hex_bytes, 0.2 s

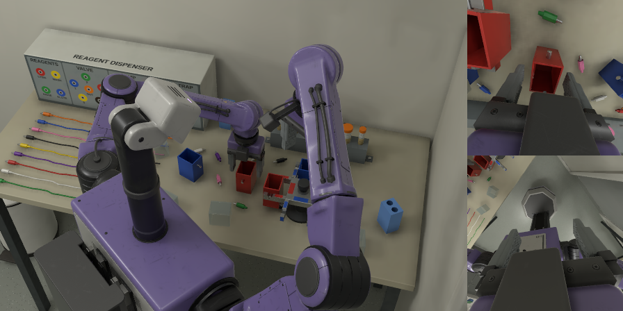R 120 854 805, 0 100 0, 63 0 -78, 94. L 7 1338 1219, 0 100 0, -95 0 30, 70. Base. Camera 1414, -2 72 69, 100 2 0

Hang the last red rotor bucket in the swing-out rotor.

800800800800800800000800800800800800800402800800800
